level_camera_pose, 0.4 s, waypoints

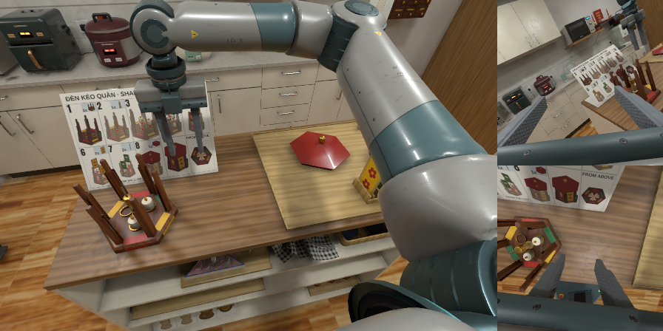R -150 358 423, 0 100 1, 98 0 18, 56. L -609 290 63, 24 7 97, 92 31 -25, 128. Base. Head -28 45. Camera 582, 0 70 71, 100 0 0
R463590356500600501598500518056 L348573266524507597592531475128 B500500500 E500500

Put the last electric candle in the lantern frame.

R499596378500600507599499513056 L348573266524507597592532475128
